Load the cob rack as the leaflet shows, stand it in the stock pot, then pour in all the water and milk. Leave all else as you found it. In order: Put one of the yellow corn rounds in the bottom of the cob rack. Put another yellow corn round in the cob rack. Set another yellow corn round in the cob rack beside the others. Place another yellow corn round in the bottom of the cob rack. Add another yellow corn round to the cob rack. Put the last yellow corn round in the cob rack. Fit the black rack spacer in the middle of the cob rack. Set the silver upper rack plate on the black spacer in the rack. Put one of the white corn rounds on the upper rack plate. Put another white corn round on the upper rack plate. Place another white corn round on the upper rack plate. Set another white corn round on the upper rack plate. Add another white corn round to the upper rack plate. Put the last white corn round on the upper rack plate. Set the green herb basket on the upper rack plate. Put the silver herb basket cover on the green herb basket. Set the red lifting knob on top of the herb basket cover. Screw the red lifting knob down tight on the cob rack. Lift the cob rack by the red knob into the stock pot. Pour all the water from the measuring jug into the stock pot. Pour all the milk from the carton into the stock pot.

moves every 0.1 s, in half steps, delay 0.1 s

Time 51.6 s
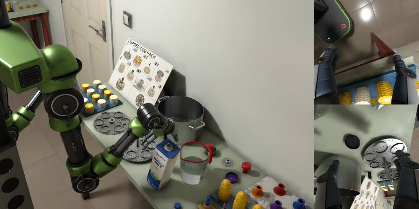C536 R510738513491594533404501472126t500425645i512574647m488574647e437742467 L379763609500600501488499599126t500574646i512426647m488426647e339740523

B504490500
Lt500502499 B503490500
Lt500503499 B504490500
Lt500504498 B504490499
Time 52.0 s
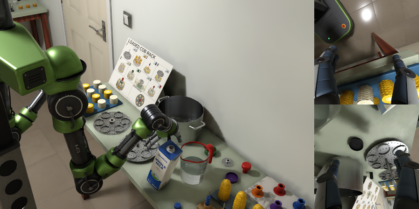C536 R514738512491594533404501471126t500425645i512574647m488574647e441742465 L382763606499600500485499599126t500573646i512426647m488426647e342740521

Lt500505498 B504490499
B503490499
Lt500507497 B503491500
B503492500
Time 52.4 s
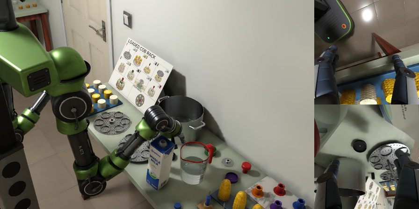C536 R517738510491594534404501471126t500425645i512574647m488574647e445742464 L384763604498600500482499598126t500572647i512426647m488426647e346740520

Lt500507497 B503493500
Lt500507497 B502494499
hold
Lt500506497 B501498499
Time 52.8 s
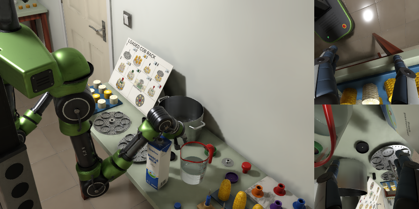C536 R520737509492594534404502471126t500425645i512574647m488574647e448742462 L386764603498600500478500598126t500574646i512426647m488426647e349740518

hold
B501498500
B501497500
B501496500
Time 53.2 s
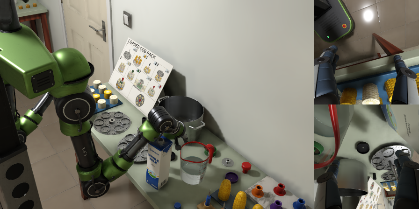C536 R520737508492594534404502471126t500425645i512574647m488574647e448742462 L386764602498600500477500597126t500575645i512426647m488426647e350740518

B502495499
B502493499
B503491500
B503491500
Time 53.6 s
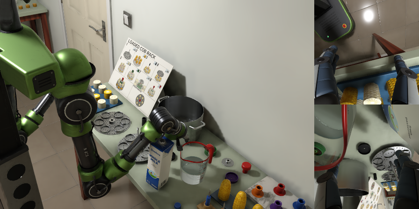C536 R522737507492594534404502471126t500425645i512574647m488574647e450742461 L387764601498600500475500597126t500576645i512426647m488426647e352740517

B504490500
B504490499
L509502503500502500500 B499502500
L513500502500504500500t500503499
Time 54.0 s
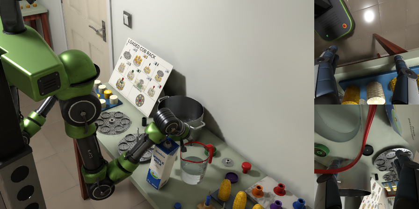C536 R526737506492594534404502471126t500425645i512574647m488574647e454742460 L390764599497600499472500596126t500577645i512426647m488426647e355740515

hold
Lt500502499
Lt500503499
hold
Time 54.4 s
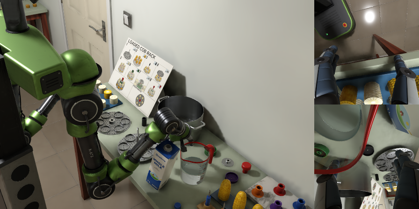C536 R525738507491594533404501471126t500425645i512574647m488574647e452742460 L390764600496600499469500595126t500575645i512426647m488426647e354740516

hold
Lt500502499
Lt500501499
hold
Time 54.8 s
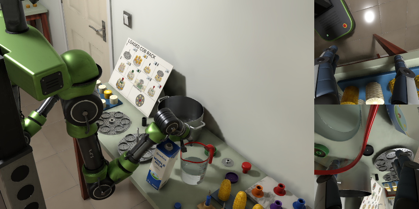C536 R525738507491594534404501471126t500425645i512574647m488574647e452742460 L389764600497600499471500596126t500576645i512426647m488426647e354740516

L500500500500500500500
Lt500501499
hold
hold
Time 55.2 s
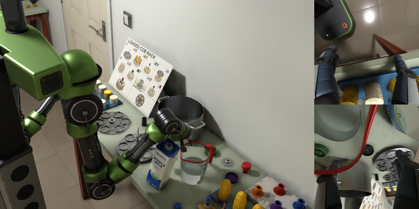C536 R525738507491594533404501471126t500425645i512574647m488574647e452742460 L389764600497600499470500596126t500576645i512426647m488426647e354740516

hold
L499498498
R497494499 L499494498
R499486498e500486500 L499486498t500500501e500486500
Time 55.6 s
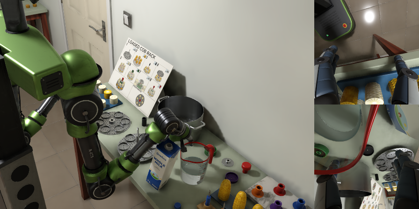C536 R525738507491594533404501471126t500425645i512574647m488574647e452742460 L389764600496600499471500596126t500576645i512426647m488426647e354740516

R499472498e500472500 L500472500e500472500
R499460498e497456499 L500458500e499456498
R497448499e500450500 L497448499e500450500
R497436499e507446502 L497438499t500499500e501448504
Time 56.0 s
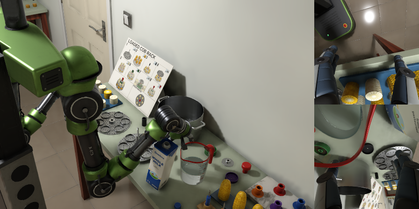C536 R526734507491594533404501471126t500425645i512574647m488574647e453738460 L389760600497600499471500596126t500576646i512426647m488426647e354737516

R497434499e509446503 L497436499e503448503
R497440499e505446503 L499440498e501448504
R497446499e500448500 L499444498e500448500
R497446499e500448500 L497446499e500448500
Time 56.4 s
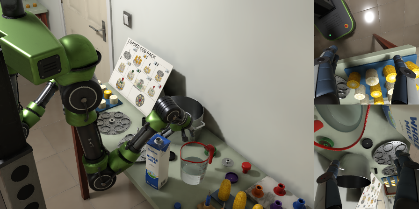C536 R525724507491594533404501471126t500425645i512574647m488574647e454729460 L389750600496600499471500596126t500575646i512426647m488426647e354728516

R497448499e500448500 L497448499e500448500
R497446499e500448500 L497448499e500448500
R499446498e500448500 L499446498e500448500
R499448498e500448500 L497448499e500446500
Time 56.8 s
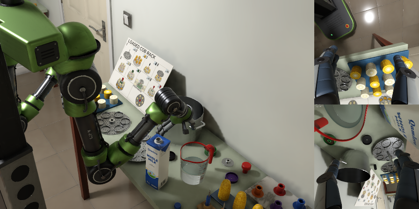C536 R525715507491594533404501471126t500425645i512574647m488574647e454720460 L389741600496600499471500596126t500575646i512426647m488426647e354719516

R497448499e500448500 L497448499e500448500
R497450499e497448499 L497452499e500448500
R497446499e500448500 L497446499e500448500
R497446499e500448500 L499448498e500448500
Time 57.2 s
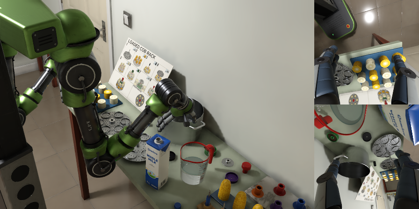C536 R525706507491594533404501471126t500425645i512574647m488574647e454712460 L389732600496600499471500596126t500575646i512426647m488426647e354710516

R497446499e500448500 L499446498e501448502
R497448499e500448500 L500450500e500448500
R497448499e500448500 L498448501e500448500
R497448499e500448500 L497448499e500448500
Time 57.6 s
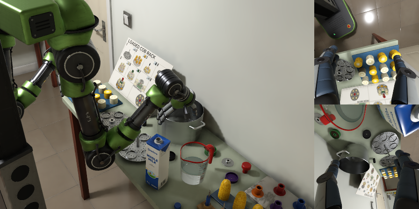C536 R525697507491594533404501471126t500425645i512574647m488574647e454703461 L389723600496600499471500596126t500575646i512426647m488426647e354701516

R497452499e496448499 L497452499e499448498
R497462499e491452497 L497462499e496448495
R499476498e491466497 L497478499e496464495
R499490498
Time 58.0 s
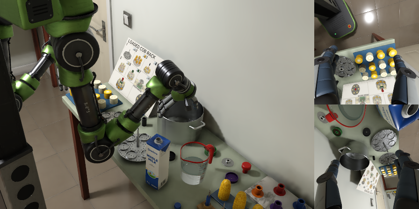C536 R525689507491594533404501471126t500425645i512574647m488574647e453694460 L389715600497600499471500596126t500575646i512426647m488426647e354692516

hold
hold
hold
B500499500
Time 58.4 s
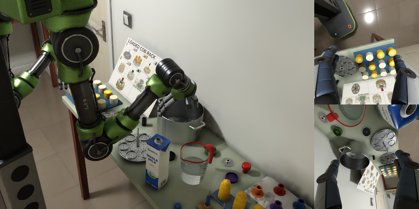C536 R526688507491594533404501471126t500425645i512574647m488574647e452692460 L389714600496600499471500596126t500575646i512426647m488426647e354690516

B502491499
B506476498
B510461497
R512504490 B513453497
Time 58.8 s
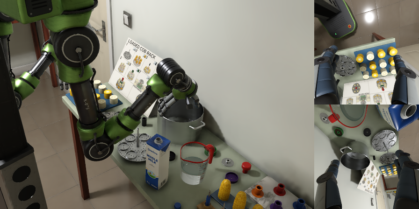C536 R527687506492594533404502472126t500425645i512574647m488574647e456692458 L391714599497600499471500596126t500575646i512426647m488426647e357690514

B512454497
B510463497
B505479498
hold
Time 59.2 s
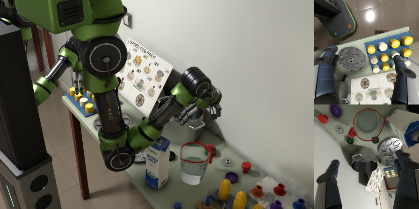C536 R548689493491594534404500472126t500425645i512574647m488574647e472692448 L412713588496600499472499596126t500575646i512426647m488426647e374690505

hold
hold
hold
hold
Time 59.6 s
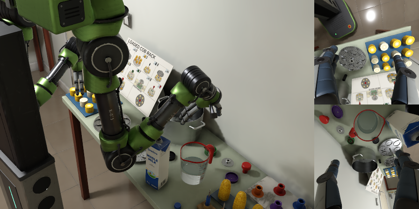C536 R545687494492594533404502472126t500425645i512574647m488574647e472692448 L410714589497600499472500596126t500575646i512426647m488426647e375690504

hold
L506496494
hold
hold
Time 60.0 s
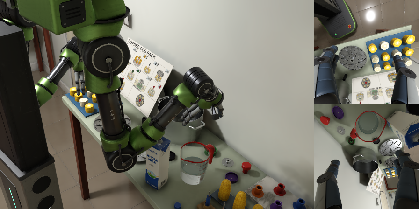C536 R548688493491594534404501473126t500425645i512574647m488574647e473692448 L413714588496600499472500596126t500575646i512426647m488426647e375690505

hold
hold
hold
hold
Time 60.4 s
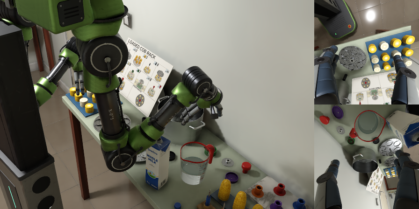C536 R546688494492594534404501472126t500425645i512574647m488574647e473692448 L411714588497600499472500596126t500575646i512426647m488426647e375690505

hold
hold
hold
hold
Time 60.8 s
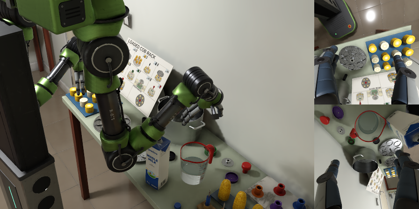C536 R547688493491594534404501472126t500425645i512574647m488574647e473692448 L412714588496600499472500596126t500575646i512426647m488426647e375690505

L502520506500504500500t500496500i500504500m500504500
L507544515499508498500t500488500i500512500m500512500
L515576527501514497500i500512500m500512500
L518598536501518496500t500490499i500511499m500511499
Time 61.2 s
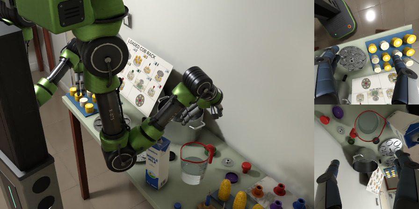C536 R547688494491594534404501472126t500425645i512574647m488574647e473692448 L412717589497600499474500597121t500569646i512432647m488432647e375690504

L521612542501522496500t500490500i500511500m500511500
L522614543501522496500t500489500i500512500m500512500
L518598536503520495500t500488500i500512500m500512500
L513574527503516495500t500489500i500512500m500512500
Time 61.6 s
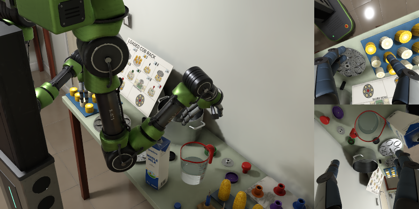C536 R547688494491594534404501472126t500425645i512574647m488574647e473692448 L416734596498600499486501599092t500556646i512447647m488447647e377690505

L507542515t500489500i500512500m500512500
L504520505t500489500i500512500m500512500
Lt500499500i500501500m500501500
Lt500493499i500506499m500506499
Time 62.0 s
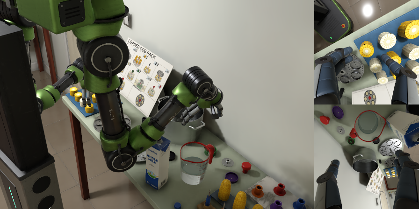C536 R547688494491594534404501472126t500425645i512574647m488574647e473692448 L418744600500600500492500600063t500542646i512461647m488461647e378691507

Lt500496500i500503500m500503500
Lt500495500i500504500m500504500
Lt500493499i500506500m500506500
L498510501t500499500i500501500m500501500
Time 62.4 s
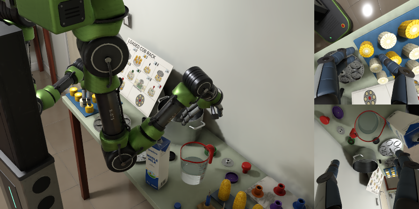C536 R547688494491594534404501472126t500425645i512574647m488574647e473692448 L418744600500600500493500600054t500537646i512465646m488465646e378691507

L500524500
L500536500
L500542500t500497500i500502500m500502500
L500538500t500495500i500505500m500505500
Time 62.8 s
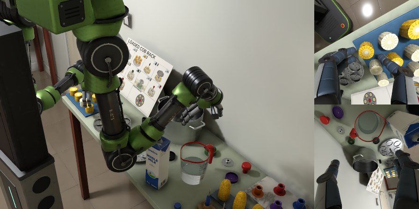C536 R547688493491594534404501472126t500425645i512574647m488574647e473692448 L418748600500600500493500600051t500535646i512467646m488467646e378691507

L499534498t500495500
L497522499t500495500i500505500m500505500
Lt500495500i500505500m500505500
L497502499t500495500i500505500m500505500
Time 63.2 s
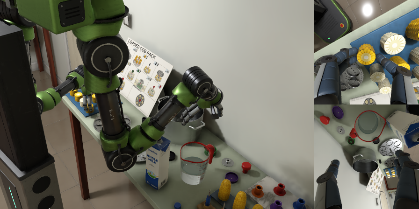C536 R547688494491594534404501472126t500425645i512574647m488574647e473692448 L418754600500600500493500600041t500530646i512472646m488472646e378691507

Lt500499500i500505500m500500501
Lt500496498i500503499m500503499
L499498498t500491497i500506498m500507498
L505482496t500486496i500509497m500510497
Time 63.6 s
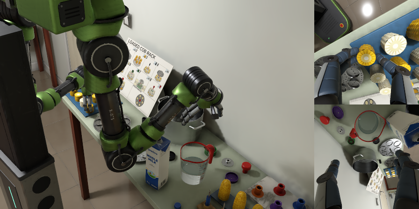C536 R547688493491594534404501472126t500425645i512574647m488574647e473692448 L418754600500600500492500600036t500527645i512474647m488474647e378691507

L516462491
L547448475i500510498m500510498
L581450458500498500500
L609454445
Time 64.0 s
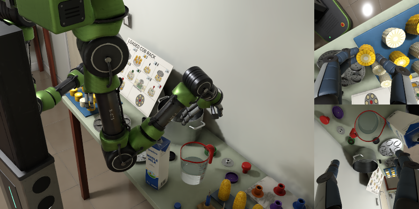C536 R547688494491594534404501472126t500425645i512574647m488574647e473692448 L423748598500600500492500600034t500526645i512474646m488474647e377691507

L622458441500498500500
L624458441500498500500
L623460439
L623460439
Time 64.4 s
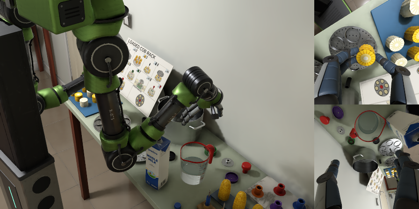C536 R547688494491594534404501472126t500425645i512574647m488574647e473692448 L443741588500600501491499600034t500526645i512474647m488474647e378692514

L623460439497498499500
L623460439497496499500
L621460437
L615464426
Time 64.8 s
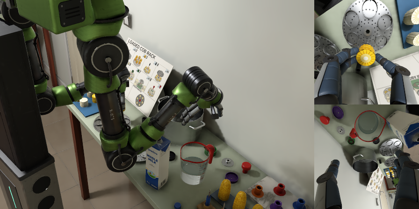C536 R547688494491594534404501472126t500425645i512574647m488574647e473692448 L465735578500600500490499599034t500526645i512474647m488474647e388692522

L607472414500498500500
L591482396
L575492385
L561516385499498498500
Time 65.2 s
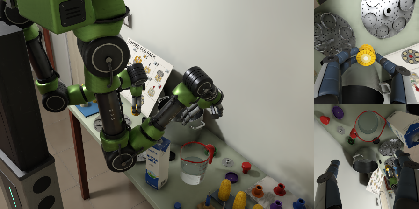C536 R547688494491594534404501472126t500425645i512574647m488574647e473692448 L483731563499600501488499599034t500526645i512474647m488474647e402691525

L552542396
L534562429497498499500
L517568461
L503552489
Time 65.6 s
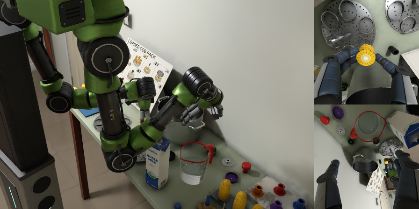C536 R547688493491594534404501472126t500425645i512574647m488574647e473692448 L492738547500600501487499599034t500526645i512474647m488474647e408690523

L497528499
hold
hold
hold
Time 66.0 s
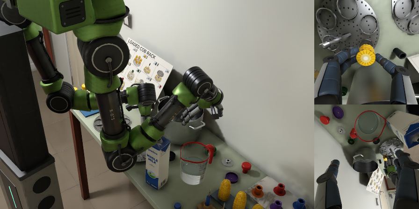C536 R547688493491594534404501472126t500425645i512574647m488574647e473692448 L492743546500600500487500599034t500526645i512474647m488474647e408689523

hold
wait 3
L496512501
L496528501
L496540499
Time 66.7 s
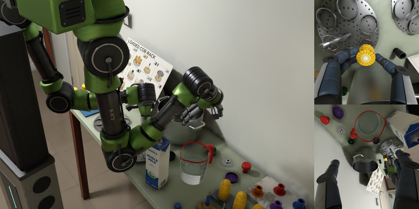C536 R547688493491594534404501472126t500425645i512574647m488574647e473692448 L492743546500600500487500599034t500526645i512474647m488474647e408689523

L496542499t500489497i500510497m500511497
L497536499
L497528499t500491498i500508498m500508498
L497518499t500497499i500503499m500503499
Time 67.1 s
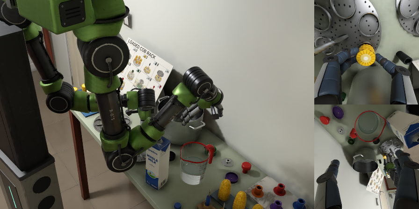C536 R547688493491594534404501472126t500425645i512574647m488574647e473692448 L492750546500600500487500599034t500526645i512475646m488474647e408690523

Lt500501500i500499500m500499500
L498504501t500502500i500498500m500498500
L498496501t500503500i500497500m500497500
L498474501t500504500i500496500m500496500
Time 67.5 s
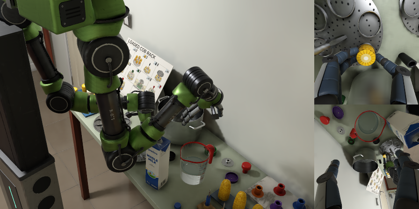C536 R547688493491594534404501472126t500425645i512574647m488574647e473692448 L492753546500600500487500599038t500528645i512473647m488473647e408689523

L497448503t500504500i500496500m500496500
L490418516500502500500t500504500i500495500m500495500
L479404534500504500500t500503500
L464426568500506500500
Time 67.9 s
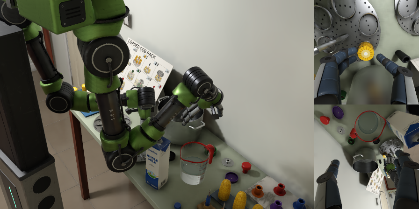C536 R547688493491594534404501472126t500425645i512574647m488574647e473692448 L492746547500600500488500599047t500532645i512469647m488468647e408690523

L451462597500508500500
L441492621500510500500t500501500
L437506626502512499500
L435508627502512499500
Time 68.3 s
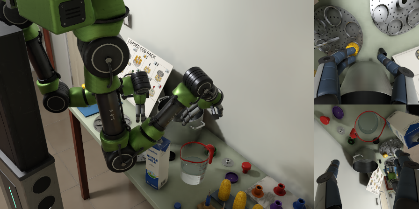C536 R547688493491594534404501472126t500425645i512574647m488574647e473692448 L485737561500600499492501600051t500534645i512466647m488466647e402691525

L432510624502512499500
L429510621502512499500
L420512615502512499500
L410512608503512501500
